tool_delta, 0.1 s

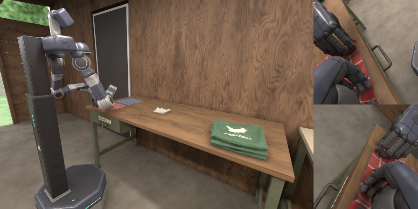R -490 429 1368, 0 100 1, -79 0 62, 24, tips 15 29 123, 21 68 125, 4 68 125, -12 64 122, -27 66 110. L -625 429 1471, 1 100 -1, -79 1 61, 23, tips 16 -30 123, 21 -67 125, 4 -67 125, -12 -63 121, -28 -65 109. Base. Camera 1243, 1 26 97, 100 -2 0

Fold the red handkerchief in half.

R500500503500500500497t501501499i500497500m500500500r500499500l500499500 L500502503499500500496t500498500i500502500m500502500r500501500l500501500 B500500500
